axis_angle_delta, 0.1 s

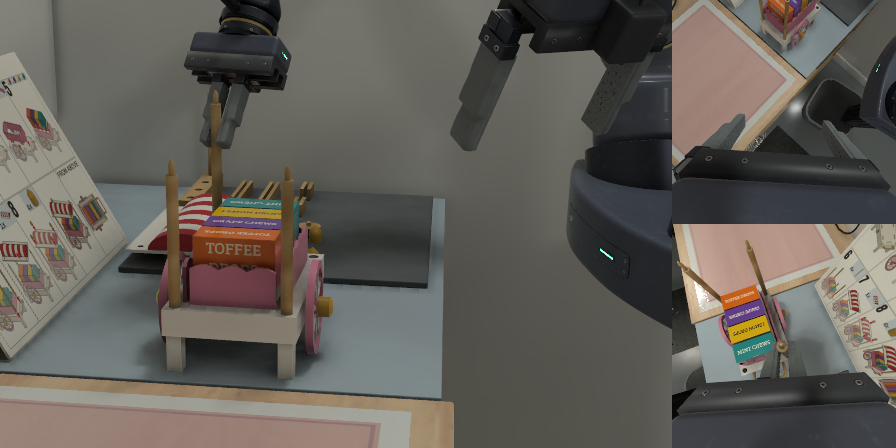R 595 -82 206, 25 51 -82, 90 -44 0, 11. L 356 404 315, 22 -41 -89, -88 -47 0, 110. Base. Camera 546 1111 444, -7 -96 -28, -100 7 2

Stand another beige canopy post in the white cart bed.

right position: 0.0 0.0 -0.7; rotation: -0.64 -0.45 -0.63 0.2; gripper: 0.0
left position: 0.0 0.0 0.0
base: 0.0 0.0 0.0
